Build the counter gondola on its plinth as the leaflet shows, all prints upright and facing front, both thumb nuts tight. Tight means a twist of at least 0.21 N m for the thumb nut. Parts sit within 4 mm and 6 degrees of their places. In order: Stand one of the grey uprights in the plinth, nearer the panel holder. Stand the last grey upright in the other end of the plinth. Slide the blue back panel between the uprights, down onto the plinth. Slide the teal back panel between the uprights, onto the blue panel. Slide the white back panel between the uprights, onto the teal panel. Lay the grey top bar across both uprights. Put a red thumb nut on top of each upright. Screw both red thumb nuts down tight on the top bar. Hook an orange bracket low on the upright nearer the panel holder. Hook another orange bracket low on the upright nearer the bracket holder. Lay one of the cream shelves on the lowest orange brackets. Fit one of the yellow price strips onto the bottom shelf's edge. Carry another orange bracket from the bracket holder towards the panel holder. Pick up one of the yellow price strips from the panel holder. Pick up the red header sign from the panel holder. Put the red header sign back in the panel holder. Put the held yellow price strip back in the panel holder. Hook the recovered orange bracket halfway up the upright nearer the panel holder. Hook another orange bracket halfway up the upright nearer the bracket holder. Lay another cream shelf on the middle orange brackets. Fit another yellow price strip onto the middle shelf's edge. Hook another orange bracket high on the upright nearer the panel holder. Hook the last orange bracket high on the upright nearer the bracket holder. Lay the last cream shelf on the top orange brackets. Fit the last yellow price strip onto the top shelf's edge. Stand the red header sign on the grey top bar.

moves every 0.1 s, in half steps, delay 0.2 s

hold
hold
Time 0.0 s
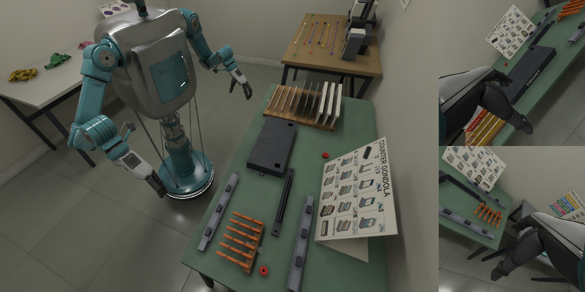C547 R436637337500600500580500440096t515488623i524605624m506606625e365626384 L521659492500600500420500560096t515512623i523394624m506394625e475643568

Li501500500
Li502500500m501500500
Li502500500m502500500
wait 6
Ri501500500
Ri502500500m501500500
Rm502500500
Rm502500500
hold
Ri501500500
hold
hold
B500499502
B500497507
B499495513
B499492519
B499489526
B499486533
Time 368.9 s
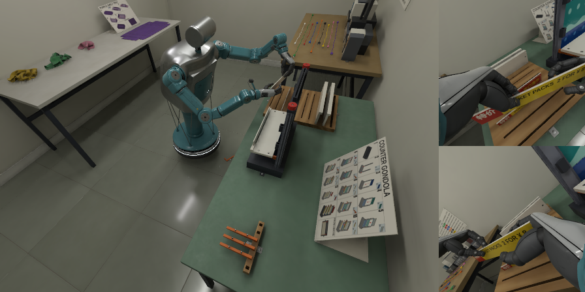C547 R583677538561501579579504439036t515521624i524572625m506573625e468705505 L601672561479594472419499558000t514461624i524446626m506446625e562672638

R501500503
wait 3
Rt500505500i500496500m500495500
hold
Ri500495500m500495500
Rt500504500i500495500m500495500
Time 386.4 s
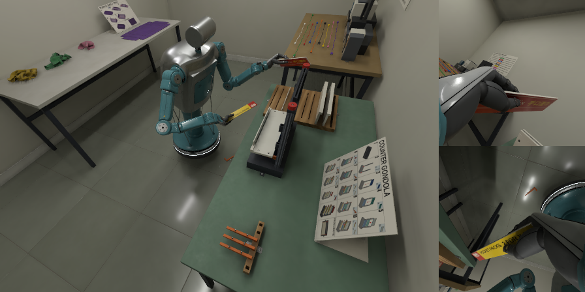C547 R510725523579496562487597522000t516538624i523553625m506553626e404704480 L608660594578489439452551429000t515462624i525448626m506446625e509724634

R481534510521514529500 L461476541516482470500e468506518
R483534511521516529500 L461476530518486468500e471504519
R483532511519516529500 L462478522520490469500e481500533
R485532511519516529500 L463482512522494470500t504480492i496511495m500507497e499488570
R485530511518518531500 L463484503523496468500e512476597
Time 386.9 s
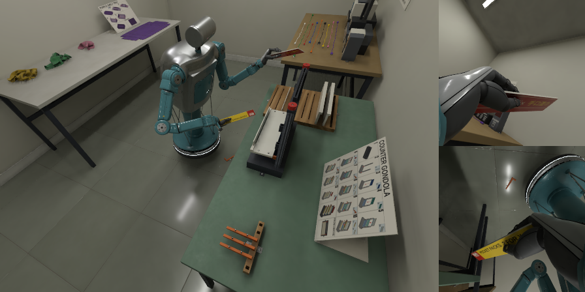C547 R506735525586509550466584543000t516538624i523553625m506553626e402706482 L597654604582476448479572434000t515462624i525448626m506446625e501725640

R487530512516518530500 L461488496523498468500
R488530510516518530500t502517493i499491496 L463492490523502468500
R488528510516520530500 L463498486525504469500e533446598
R489528511516520530500 L463502484525506469500e541432599
R489528511515520529500 L467508481524506471500e547422591
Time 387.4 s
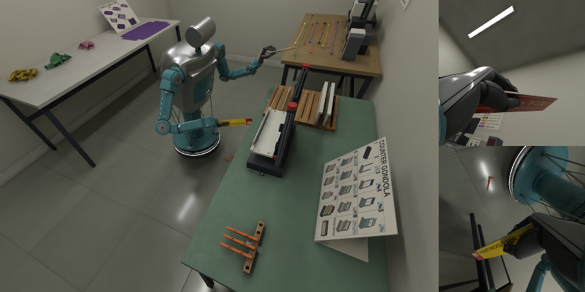C547 R502744528589527538454564561000t516538624i524553625m506553626e401708485 L587651603574466442502588452000t515461624i524448626m507446625e506716666

R492524510513518527500i498492497m499493496 L468510482523506473500e546424571
R495514507509512516500 L481508488515504482500e529452541
R497506501
hold
R500498500500500500500
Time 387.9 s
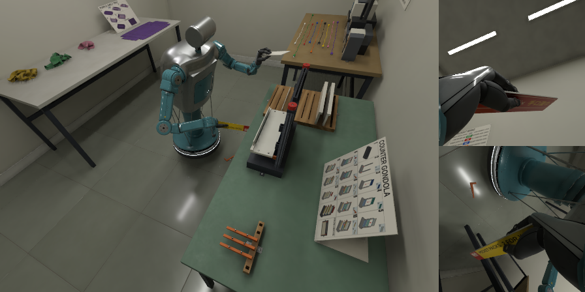C547 R500750529587540529452549573000t516538624i525552625m506553625e402710487 L580653599565464433517593466000t515461624i524448626m507446625e514702681

hold
L500500500
R500502500501502503500 L496502499501502498500
R497510503506508511500 L486510492509504488500e519466522
R493520508511516521500 L473520486519508477500e539432538
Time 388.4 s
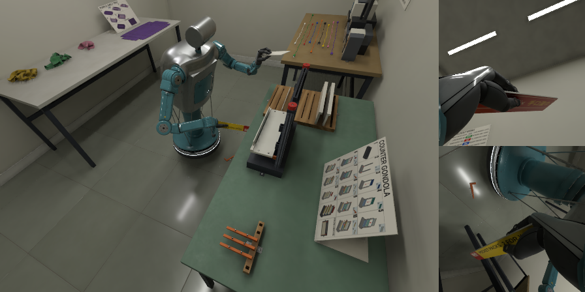C547 R500750529587541529452549573000t516538624i525552625m506553625e402710487 L580653599564464433517593466000t515461624i524448626m507446625e514702681

R491526512513522528500 L467530481525510473500e548418537
R491526512512524530500 L467536481525512473500e549420527
R491524512512524530500 L466542483524516475500e549424517
R494522511513524528500 L465548485524518475500e547432505
R494522511511524528500 L464556486525520480500e541442499
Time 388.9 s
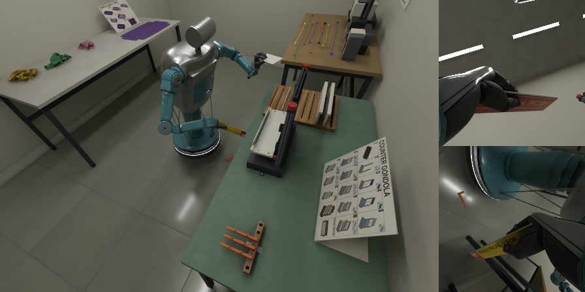C547 R498757531579559518458529586000t516538624i525552625m506553625e403713491 L571661594549466420535592483000t515461624i524448626m507446625e525682689

R492522510511524528500 L464562486526522482500e532458495
R491522512511524528500 L466570487529522485500e524474492
R493520512511526528500 L466576489530522488500e517484494
R493520512508526529500 L466582489531522492500e515488493
R494520511509526527500 L468586490534520496500e514492490
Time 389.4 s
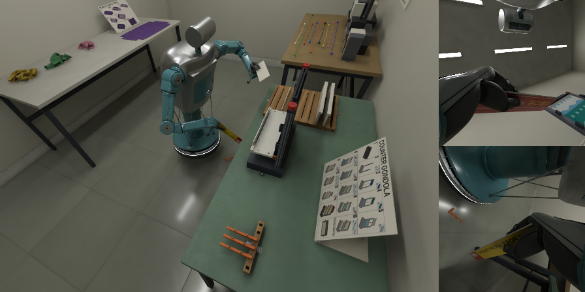C547 R495763534564576509474511596000t516538624i525552625m506553625e404716495 L560679590528483406547588498000t515461624i524448626m507446625e533672688

R494518511509526527500 L468590490536518496500e514494490
R494518511509528527500 L465594491537516499500e517494489
R494518511507528526500 L467594492536514501500e521494484
R495518513508528524500 L464596493538512502500e519496484
R493518512508528524500 L462596494537510503500e517500483
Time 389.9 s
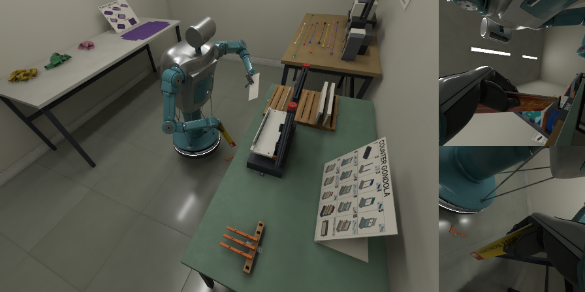C547 R493769537544590501498500600000t516538624i525552625m506553625e406719501 L551705586512513402550585518000t515461624i524448626m507446625e538671685

R493518512508530524500 L462600494539508504500i498510496e518504481
R495516513506530524500 L461600496539506504500e512508485
R495516513506530524500 L458598497540506502500e510512485
R496516511507530522500 L458598499540504502500e513510482
R496518511507532522500 L459598501540502502500e515514478
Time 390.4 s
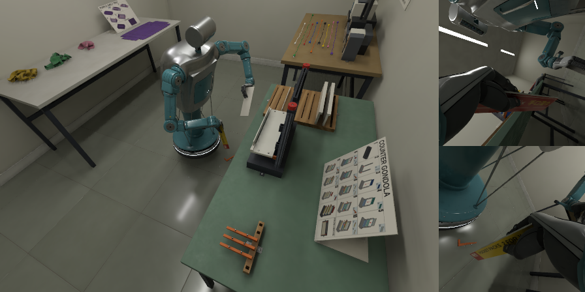C547 R490774540522598498525497597000t515538624i525552625m506553625e407722508 L540733585505546412549576543000t515461624i525448626m507446625e541673680

R495516513507530522500 L458596503539500500500e516514476
R496514511506528519500 L457594505539500498500e518516470
R496512509505524515500 L457592505540500496500e517518468
R497510507504520512500 L457592507538498495500e513522466
R499506504503514510500 L458588510537498493500e508528469
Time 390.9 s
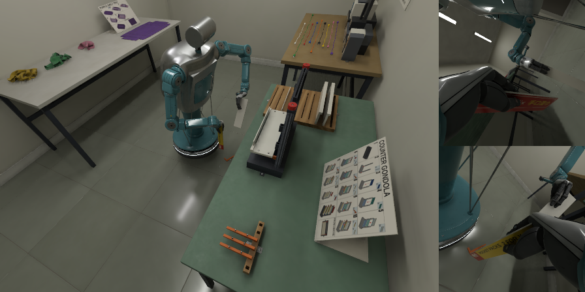C547 R488778543502600500552499585000t515538624i525552625m506553625e407724515 L528762587505577436549554568000t515461624i525448626m507446625e546678673

R499504502500508504500 L460586510538498489500e494536481
L460576508535496486500
R499500502500500500500 L465566508532496484500
L473550509524498488500
L481532506516500491500
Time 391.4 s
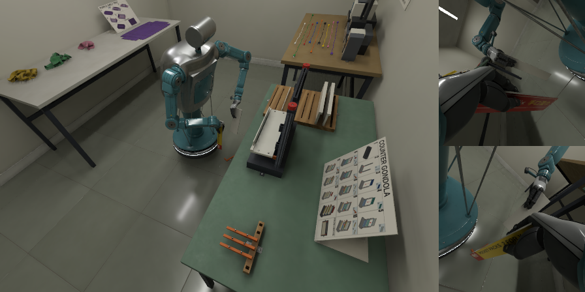C547 R488779544499600501556500583000t515538624i525552625m506553625e407724517 L519782589514591461551527582000t515461624i525448626m507446625e542689670

L485520499510500491500
L489518500509500493500
L493520506510500491500
L493522506511498489500
L490524505511498487500
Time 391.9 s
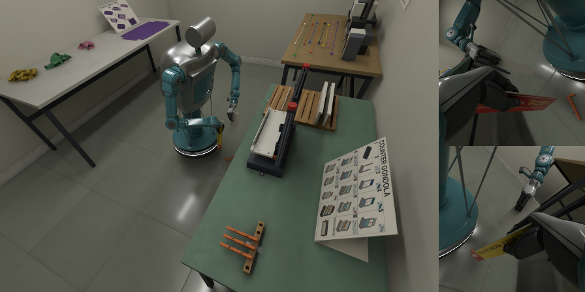C547 R488779544499600501556500583000t515538624i525552625m506553625e407724517 L515789590521594472552513584000t515461624i525448626m507446625e523700677

L489524502513498488500
L491520501511498489500
L494512500507500492500
hold
L498500499
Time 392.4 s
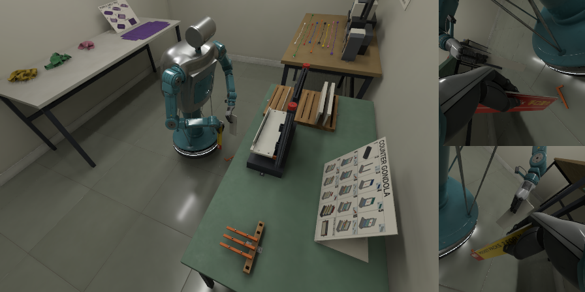C547 R488779544499600501556500583000t515538624i525552625m506553625e407724517 L513795591530594482552500585000t515461624i525448626m507446625e507707677

Rt503517494i497491496m500492496
L500500500
hold
hold
Le489502500
Le470508501
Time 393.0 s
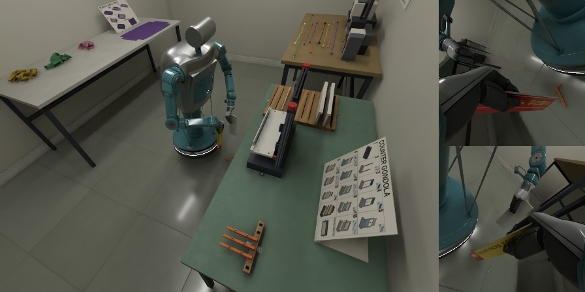C547 R488779544499600501556500583000t516537624i525552625m507553625e407724517 L512795591530594482552500585000t515461624i525448626m507446625e507707677

Le449512500
Le438516495
Le431516491
L500500500e427518485
Le423518477
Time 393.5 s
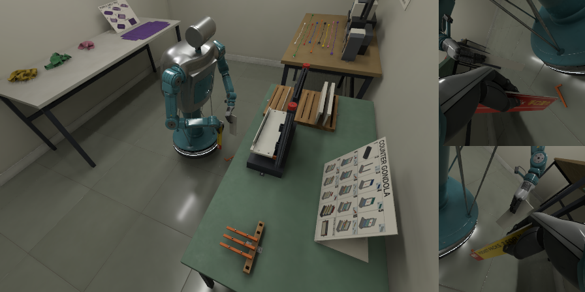C547 R488779544499600501556500583000t516537624i525552625m507553625e407724517 L513795591529594482552500585000t515461624i525448626m507446625e494711676

Le420518469
Le419516460
Le435512462
hold
hold
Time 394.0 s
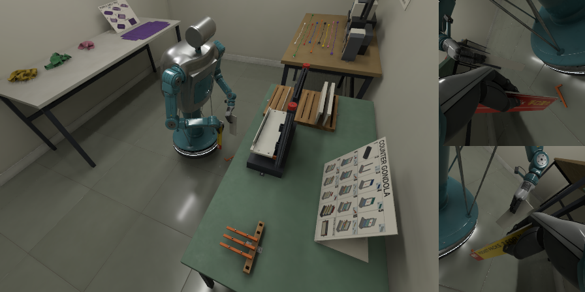C547 R488779544499600501556500583000t516537624i525552625m507553625e407724517 L513795591530594482552500585000t515461624i525448626m507446625e475715668

L500500500
hold
hold
B500507493
B499519477
B498533460
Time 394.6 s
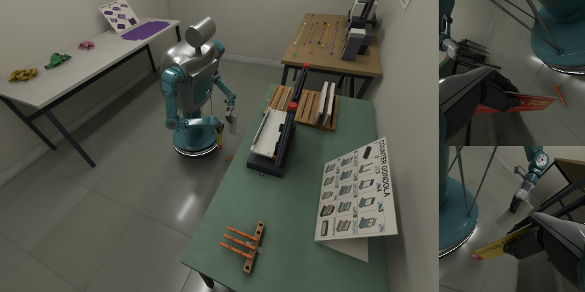C547 R488779544499600501556500583000t516537624i525552625m507553625e407724518 L513795591530594482552500585000t515461624i525448626m507446625e475715668

Li496511496m499508496 B497543447
B497549440
B498549440
B499544446
B499534457
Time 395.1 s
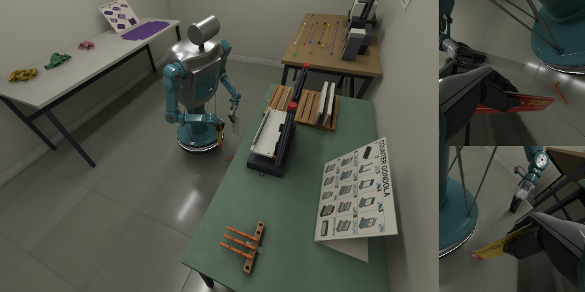C547 R489779552499600501572500569000t516537624i525552625m507553625e404724543 L523795594526594476569500573000t515461624i523447626m507446625e501715676

Rt504518493i497492497m498491496 B499521474
B499507491
hold
hold
Rm500493496
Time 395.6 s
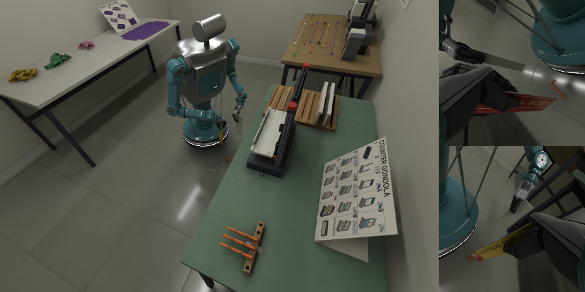C547 R490779555499600501578500563000t516537624i524553625m506552625e405724554 L527795594523594474575500566000t515461624i523447626m507446625e513715678

hold
hold
R500502500 L500502500
R499514502e503514510 L499514502e489512496
R499530502502500501500e504532517 L497530501502500501500e482526491
R497546501t502517493e506544517 L497544503e483536489
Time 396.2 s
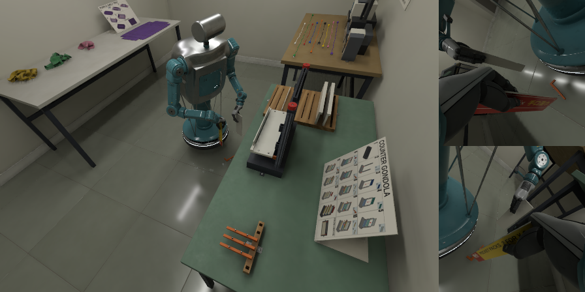C547 R490780555499600501578500563000t517538624i524553625m507552625e405725554 L527795594523594474575500566000t515461624i523447626m507446625e511716677

R500552500e507544515 L499552502e486540486
R500550500e506542513 L500550500e488538487
R500542500e505540510 L501542498e491536490
R501538498e506540513 L503538499e491534490
R503532499e507540515 L501534498e488532491
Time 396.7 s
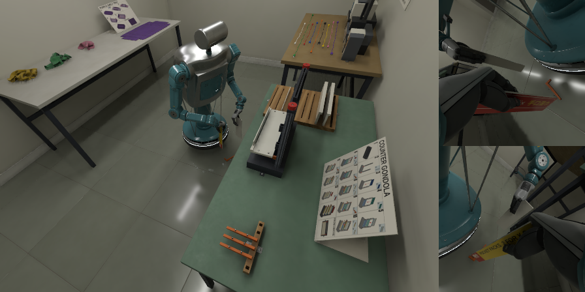C547 R489792556499600502578500563000t516538624i524553625m507552625e406737558 L527808594523594475575500566000t515461624i523447626m507446625e508726674

R501520498498500499500e505534515 L501520496498500499500e487526495
R501506498e502516511 Le490512498
hold
hold
hold
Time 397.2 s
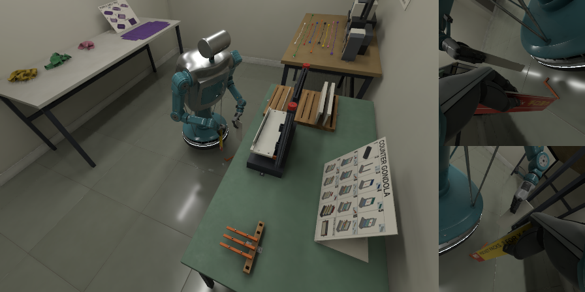C547 R490797555499600501578500563000t516538624i524553625m507552625e407743561 L527813594523594474575500566000t515461624i523447626m507446625e506731672

L500500500
R504518501e500502489 L497518497e511504498
R507550505498500499500e502502477 L492550493e528514487
R511576506496498499500e511504483 L489574489498498499500t503481493i498511495e530524473
R511582506e519506488 L490580488e534526466
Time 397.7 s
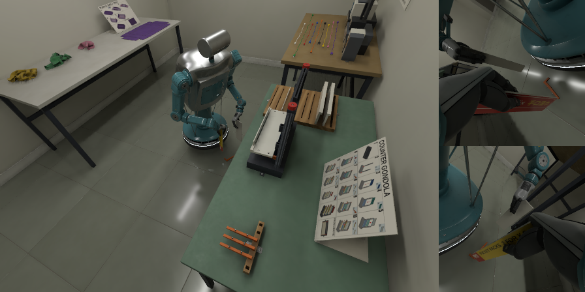C547 R490803556499600501578500563000t516537624i524553625m507552625e408743559 L526818593523594474575500566000t515461624i523447626m507446625e509732671

R512582507499498497500e521506478 L490580488e537528460
R512580507497498497500e526506471 L491580490
R511582506e529506468 L489580489499498502500
R512580507497500497500e538504463 L488580487e523528434
R509568504e537502469 L491568490e520524437
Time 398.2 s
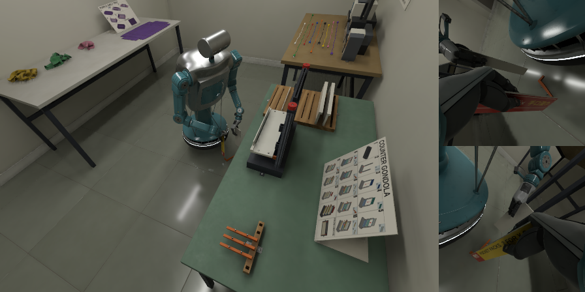C547 R493823557501600498577500564000t516537624i524553625m507552625e415745553 L524838590524593474574500567000t515462625i524448626m507446625e516740659

R506548502e530502484 L495548496
R503534503498498499500 L495532496500500500500
R503528503 L497528497
R503520503t501517494i498492497 L497522497
R503510499
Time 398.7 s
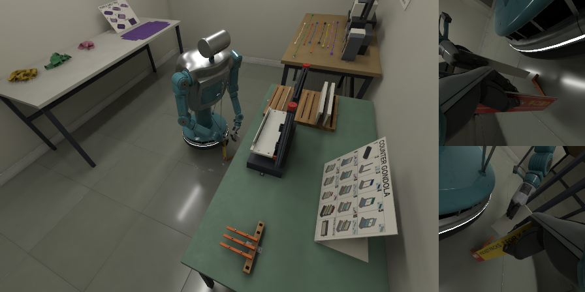C547 R495837558502600497576501565000t516537624i524553625m507552625e423745549 L522852588524593473573501568000t515462625i524448626m507446625e518744645

hold
hold
hold
hold
hold
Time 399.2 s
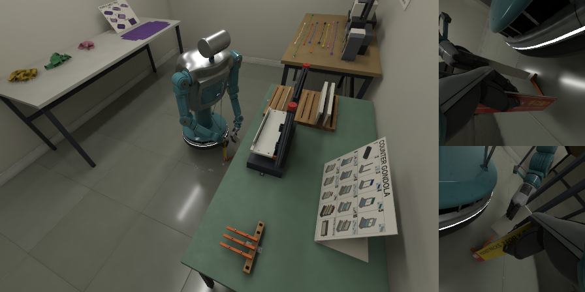C547 R496839558502600496576501565000t516537624i524553625m507552625e424746549 L522854587524594473573501568000t515462625i524448626m507446625e519745643

hold
L498500499
hold
L498500499
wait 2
R500508504 L497508501500498500500
R502514507 L495516502i498509496
R503516508 L492520503497498501500
R503516508 L490518503497498501500
R504512506 L492512499
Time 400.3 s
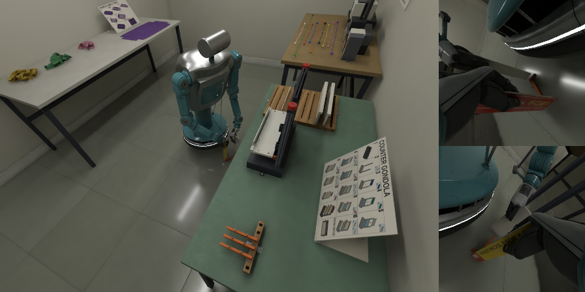C547 R496842559502600497576501565000t516537624i524553625m507552625e426746550 L521857588524593473573502569000t515461625i524448626m507446625e518745639

R503508503 L494506498
R504506501 L497504497
R503504503 L496504499
L498504499
L500502500
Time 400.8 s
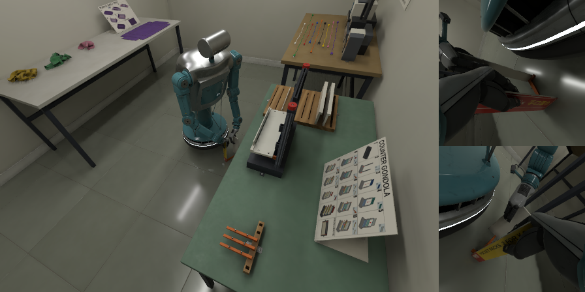C547 R497844560502600496576501565000t516537624i524553625m507552625e429746550 L519859587524593473572502569000t515461625i524447626m507446625e519746634

hold
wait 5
R498500499
hold
hold
hold
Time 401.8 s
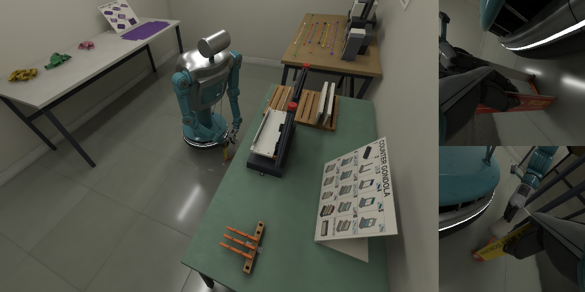C547 R497844561502600496576501565000t516537624i524553625m507552625e429746550 L519859587524593473572502569000t515461625i524447626m507446625e519746633

R502502501
R504502501
R505502504
R505502504 L498500499
R503502503
R503502503 L497500497
R505502504 L497500497
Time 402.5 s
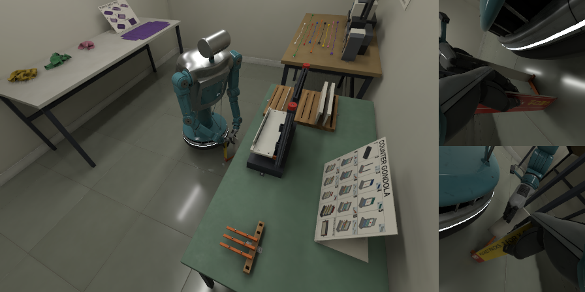C547 R498844561502600496576501565000t516537624i524552625m507552625e430746551 L519859587524593473572502569000t515461625i524448626m507446625e519746633

R505502504 L497500497
R505502504 L497500497
R505502504 L495500496
hold
hold
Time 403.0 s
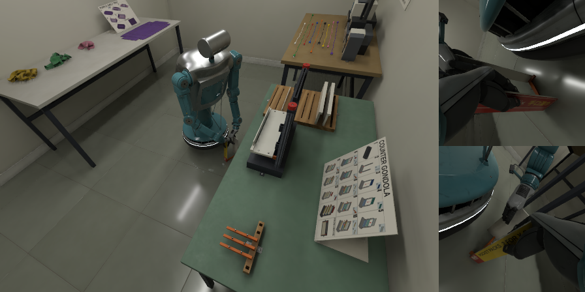C547 R499844562502600496576501565000t516537624i524552625m507552625e432746551 L518859586524593473572502569000t515461625i524448625m507446625e519746633

hold
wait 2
R500500500501500496500
hold
R500502500503502497500
Ri499494497
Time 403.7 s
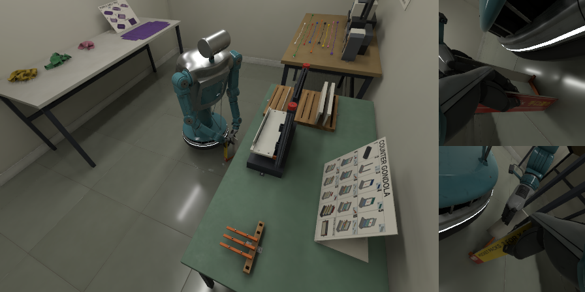C547 R499844562502600496576501565000t516537624i524552625m507552625e432746551 L518859586524593473572502569000t515461625i524448625m507446625e519746633

R500502500501502498500 L498500499
hold
R497500501501502496500
L498500499499500502500
R500502500
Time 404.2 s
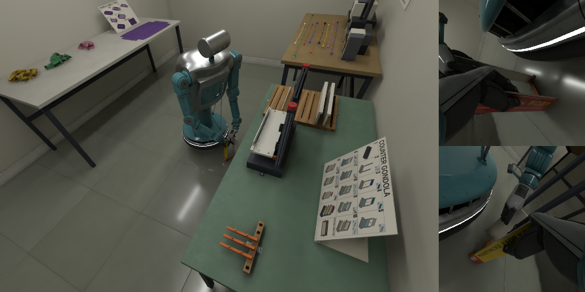C547 R499844562503600497577500563000t515537624i524552625m507552625e431746551 L518859586524593473572502569000t515462625i524448625m507446625e518746633

R500502500503502497500
hold
Rt502518493i498495498 Lt504480492m499508496
hold
hold
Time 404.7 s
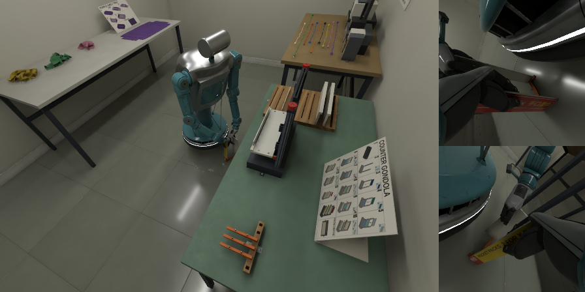C547 R499844562504600498578499563000t515537624i524552625m507552625e431746551 L518859586524593473572502569000t515462625i524448625m507446625e519746632

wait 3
R499500502
R499498502 L499498497
R500496500 L499496497
L500494500
R502490501 L502490501
R502486501 L500488500
R500484500 L500486500
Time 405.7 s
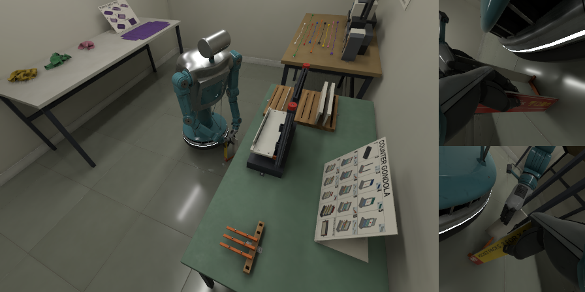C547 R499843562504600498578498563000t515537624i524552625m507552625e430746551 L518858586524593473572502569000t515462625i524448625m507446625e518746635

R500486500 L500486500
R501490503 L498490499
hold
hold
hold
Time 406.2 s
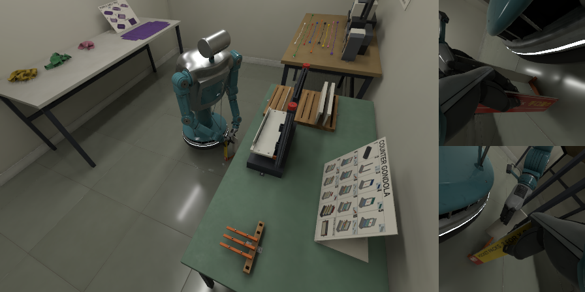C547 R499841562504600498578498563000t515537624i524552625m507552625e427746551 L518856586524593473572502569000t515462625i524448625m507446625e516745640

hold
hold
R502498501 L499498497
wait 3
R501492503 L500494500
R501486503 L500488500
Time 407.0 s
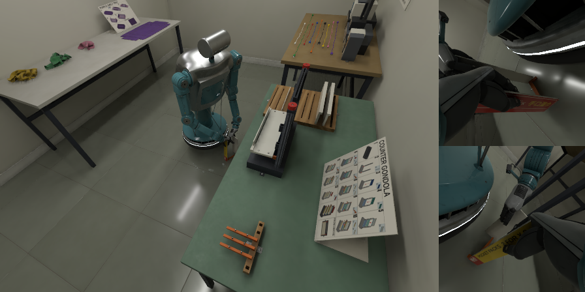C547 R499841562504600498578498563000t515537624i524552625m507552625e427746551 L517856586524593473572502569000t515462625i524448625m507446625e516745640

R500486500 L500484500
R500486500 L500484500
R500486500 L498486499
R500486500 L500486500
R499486502 L500486500
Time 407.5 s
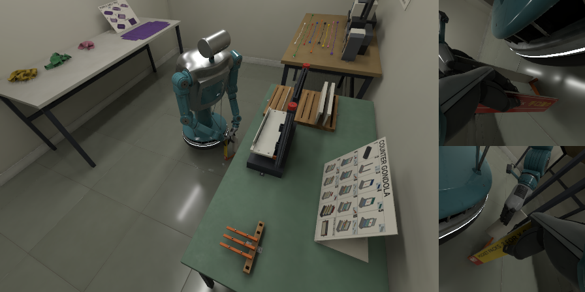C547 R499837562504600498578498562000t515537624i524552625m507552625e424746552 L517852586524593473572502569000t515462625i524448625m507446625e516744645

R499486502 L500486500
R502486501 L500486500
R502486501 L498484499
R500486500t503519493i499495499m498492496 L498484499e510496519
R499486502 L498486499e515496516
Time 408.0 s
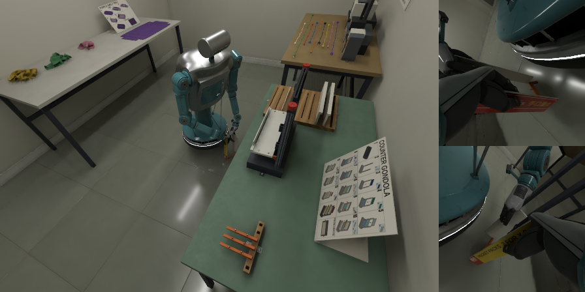C547 R499834562504600498578498563000t515537624i524552625m507552625e422746552 L518849586524593473572502569000t515462625i524448625m507446625e516743650

L500492500e511498511
R502496501i499495498m500493497 Le503500503
L500498500497500501500
hold
hold
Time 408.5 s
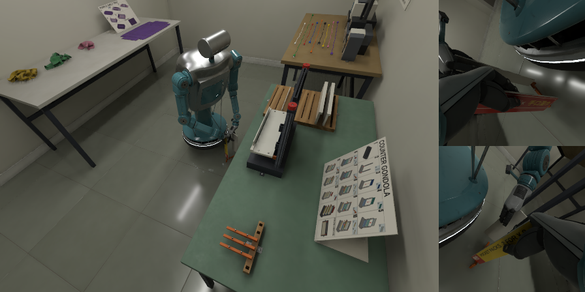C547 R499832562504600498578498562000t516538624i525553626m506552626e421746552 L517847586523593472572503569000t515461624i525447625m507446625e518742652

Rt502518493m499492495
hold
hold
Rm500493496
hold
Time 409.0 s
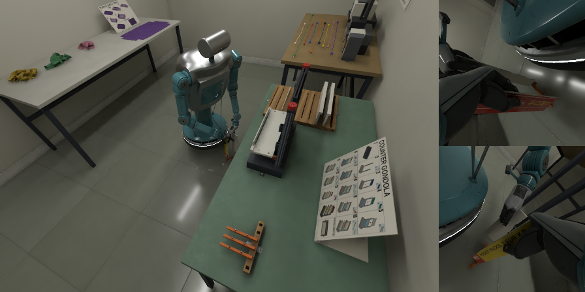C547 R499832562505600498578497563000t516538624i525553626m505552625e421746552 L517847586523593472572503569000t515461624i525447625m507446625e518742653

R498500499 L502502501
hold
hold
hold
R500488500 L489498496506502500500
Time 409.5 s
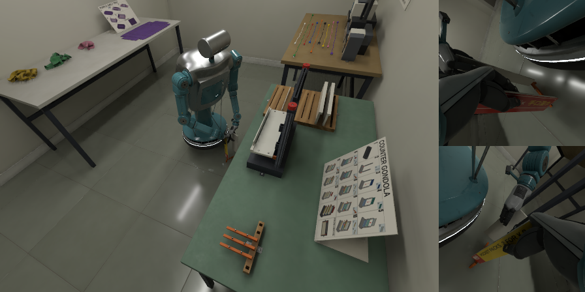C547 R499832562505600498578497563000t516538624i525553626m505552625e421746552 L518847586523593472572503569000t515461624i525447625m507446625e518743652

R500474500 L478496491510502502500
R498462499t501517493i498493497e476496489 L474494490510502502500
R501452498e474494479 L474492490510502502500e499500497
R500448500e476494484 L472492489510502502500e491500495
R502452501e481496495 L475496488510502502500
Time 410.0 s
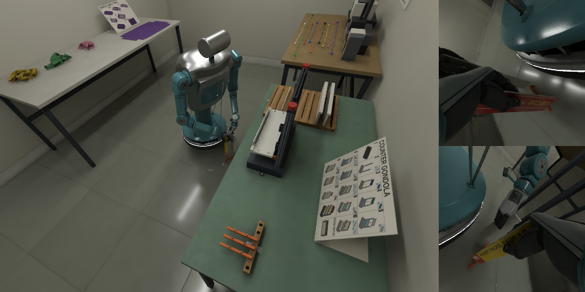C547 R499824562505600498578498563000t516538624i525553625m505552625e416745550 L512846584522595479573499568000t515461624i525447625m507446625e519743652

R500464500e485498499 L483510494
R500476500 L494522498
R500488500 L500528500
R500496500 L502528501
L503528499
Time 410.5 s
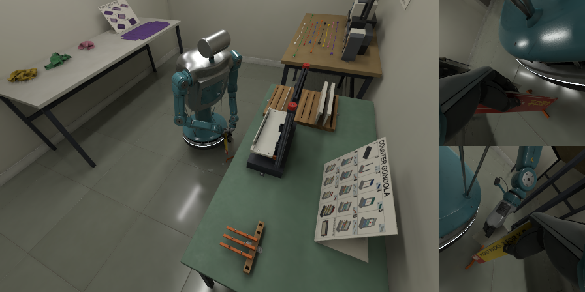C547 R499816562505600498578497562000t516538624i525553625m505552625e413744550 L509849583521596483574496567000t515461624i525447625m507446625e518744647

L503528499
L500530500
L500528500
L505516493
L509506486
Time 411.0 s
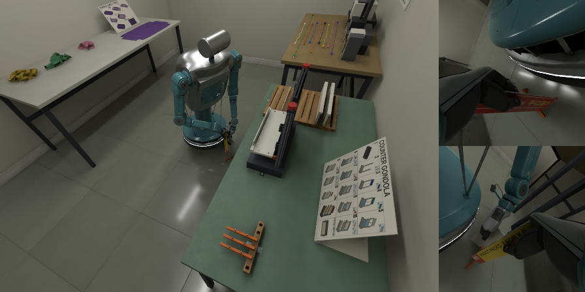C547 R499816562505600498578498563000t516538624i525553625m505552625e413744549 L509857582521596483574496567000t515461624i525447625m507446625e518746637

L512502485
L513500483
L513500483
L511500483
L512500481
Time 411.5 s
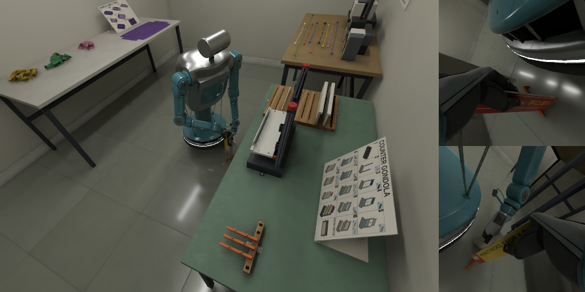C547 R499816562505600498578498563000t516538624i525553625m505552625e413744549 L513858578521596483574496567000t515461624i525447625m507446625e520746632

L510500480
L510500480
L507500481
L507500481
L506500479
